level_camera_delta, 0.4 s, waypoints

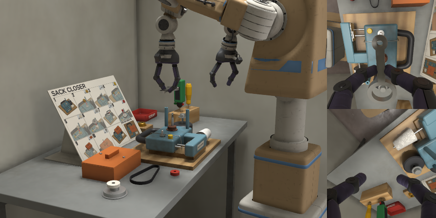R 234 270 1608, -11 97 23, -90 0 -43, 49, tips 0 -33 146, 0 32 147. L 12 270 1487, 0 100 0, -91 0 41, 6, tips 0 11 145, 0 -12 146. Base. Camera 512, 0 23 97, 100 0 0

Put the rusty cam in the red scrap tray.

R500500500t500500500i500500500 L500500500500500500494t500470481i500543468 B510493537
